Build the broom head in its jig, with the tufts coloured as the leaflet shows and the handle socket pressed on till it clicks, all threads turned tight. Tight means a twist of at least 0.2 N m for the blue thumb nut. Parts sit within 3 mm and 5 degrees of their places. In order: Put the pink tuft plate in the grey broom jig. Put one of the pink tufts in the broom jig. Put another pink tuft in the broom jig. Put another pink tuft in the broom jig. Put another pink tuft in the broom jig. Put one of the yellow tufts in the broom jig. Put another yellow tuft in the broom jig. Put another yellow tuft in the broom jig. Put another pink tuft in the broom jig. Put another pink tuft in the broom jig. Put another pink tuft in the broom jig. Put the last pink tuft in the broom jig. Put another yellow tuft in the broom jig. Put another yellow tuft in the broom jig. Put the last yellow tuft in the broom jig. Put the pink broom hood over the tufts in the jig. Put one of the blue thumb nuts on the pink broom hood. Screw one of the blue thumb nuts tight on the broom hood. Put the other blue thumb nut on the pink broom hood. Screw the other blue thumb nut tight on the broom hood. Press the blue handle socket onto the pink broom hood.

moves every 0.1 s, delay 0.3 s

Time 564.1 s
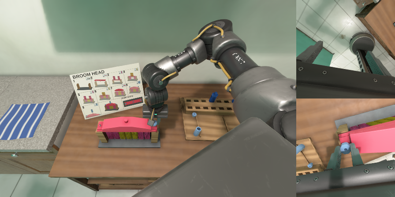C550 R507656340500600500400500501024e556558361 L351586251500600500586500550110e362499191 E470550

R500501500
R500503500
R500503500
R500503500500503500500
R501502500500522500500
R501501500500542500500e502502500
R500500500500551500500
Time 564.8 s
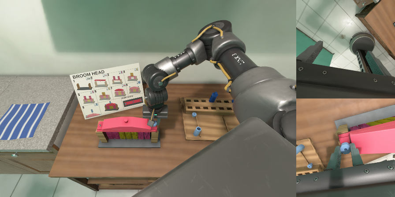C550 R507657340500600500400500501024e555559361 L351585251500600500586500550110e362499192 E470550

R500499500500553500500
R500499500500553500500
R500500500500553500500
R501500499500554500500e502501500
R501499499500554500500
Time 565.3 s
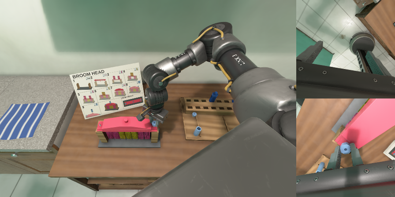C550 R507657340500600500425500566024e557560361 L351585251500600500586500550110e362499191 E470550

R500500499500554500500
R500500499500553500500
R500500499500553500500
R500500499500553500500
R500500499500554500500e499495501
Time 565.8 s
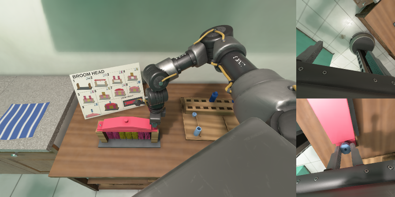C550 R507657340500600500516500599024e558562361 L351585251500600500587500550110e362499191 E470550

R500500499500554500500e494491501
R500500498500553500500
R500500498500553500500
R500500499499554500500
R499500499499554500500e501502500
